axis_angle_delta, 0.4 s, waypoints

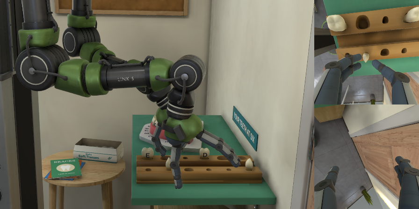R 488 -265 169, 50 -5 -87, 86 -9 50, 126, tips 0 -75 146, 12 74 147, -12 74 147. L 382 34 97, -1 1 -100, 100 -2 -1, 23, tips 0 21 145, 12 -20 146, -12 -19 147. Base. Camera 473 -1195 581, -10 96 -27, 99 11 2

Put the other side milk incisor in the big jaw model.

right position: 0.0 0.0 0.0; index: 0.0 0.0 0.0; middle: 0.0 0.0 0.0
left position: 0.0 -0.1 -2.0; rotation: -0.55 -0.60 -0.57 0.3; gripper: 2.3; thumb: 0.0 0.0 0.0; index: 0.0 0.0 0.0; middle: 0.0 -0.1 0.0
base: 0.0 0.0 0.0
